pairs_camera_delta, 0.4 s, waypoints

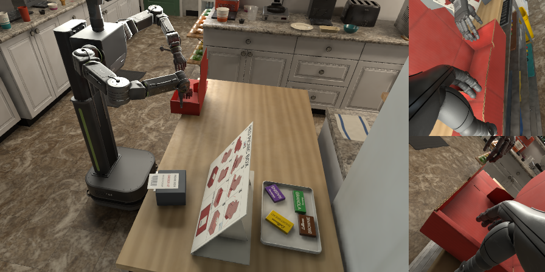R -113 -185 1478, -3 77 63, 15 -62 77, 79, tips 12 -7 104, 18 86 105, 3 85 105, -11 85 102, -24 84 88. L -156 -390 1690, 0 80 60, -46 -53 71, 51, tips 13 -5 105, 20 -69 105, 5 -67 106, -8 -34 55, -18 -33 50. Base. Camera 1757, 3 -77 -63

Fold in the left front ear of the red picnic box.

R: position x=+24 y=-56 z=+47 rotation rx=-0.3 ry=+6.4 rz=+5.5 grip=+1 thumb thumb_x=+0 thumb_y=-1 thumb_z=+0 index index_x=+0 index_y=+0 index_z=+0 middle middle_x=+0 middle_y=+1 middle_z=+0 ring ring_x=+0 ring_y=+1 ring_z=+0 little little_x=+0 little_y=+2 little_z=+0 | L: position x=-5 y=-5 z=+7 rotation rx=-3.2 ry=-2.7 rz=-4.6 grip=-17 thumb thumb_x=-1 thumb_y=-6 thumb_z=+0 index index_x=+0 index_y=+8 index_z=+0 middle middle_x=+0 middle_y=+7 middle_z=+0 ring ring_x=+0 ring_y=+0 ring_z=+0 little little_x=-1 little_y=+0 little_z=+0 | base forward=+0 left=+0 turn_left=+0.0
